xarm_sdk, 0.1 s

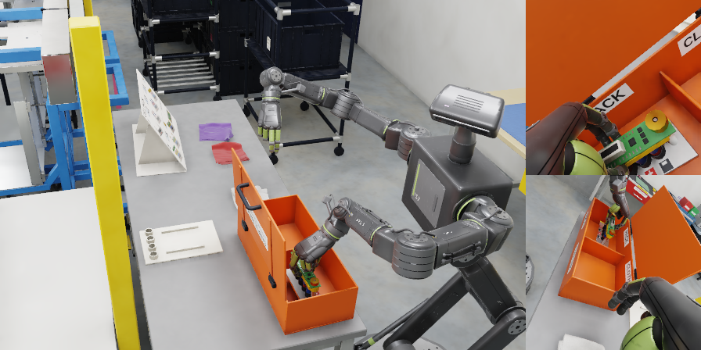R 453 -427 250, 0 -1 -100, 24 97 -1, 62, tips 15 9 125, 24 85 125, 6 85 125, -10 40 66, -21 39 60. L 475 55 114, -1 -1 -100, -100 -8 1, 26, tips 15 -29 124, 23 -70 126, 5 -70 125, -10 -43 56, -22 -42 51. Base. Camera 922 1227 1257, -21 -81 -55, -97 23 3
right.set_servo_cartesian([453.0, -426.8, 250.2, -179.6, -0.1, 166.1])
right.set_gripper_position(546)
right.move_thumb(14.8, 8.6, 124.6)
right.move_index(23.7, 85.5, 125.3)
right.move_middle(6.3, 85.1, 125.1)
right.move_ring(-9.6, 40.2, 66.0)
right.move_little(-21.0, 39.4, 59.5)
left.set_servo_cartesian([474.8, 55.0, 114.2, 179.3, -0.2, -85.1])
left.set_gripper_position(228)
left.move_thumb(14.8, -29.1, 124.0)
left.move_index(23.3, -69.9, 125.6)
left.move_middle(5.4, -69.8, 125.3)
left.move_ring(-10.3, -43.1, 56.1)
left.move_little(-21.9, -41.7, 50.7)
base.move(0.0, 0.0, 0.0)

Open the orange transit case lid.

right.set_servo_cartesian([452.8, -426.8, 250.5, -179.6, 0.0, 166.1])
right.set_gripper_position(548)
right.move_thumb(14.6, 8.4, 124.6)
right.move_index(23.7, 85.7, 125.3)
right.move_middle(6.2, 84.6, 125.1)
right.move_ring(-9.7, 40.2, 66.1)
right.move_little(-21.6, 39.4, 59.5)
left.set_servo_cartesian([474.4, 55.5, 106.2, 179.5, -0.3, -85.0])
left.set_gripper_position(97)
left.move_thumb(18.9, -63.9, 109.0)
left.move_index(22.0, -50.9, 119.6)
left.move_middle(5.1, -51.9, 118.3)
left.move_ring(-10.6, -42.6, 55.7)
left.move_little(-21.5, -41.7, 50.6)
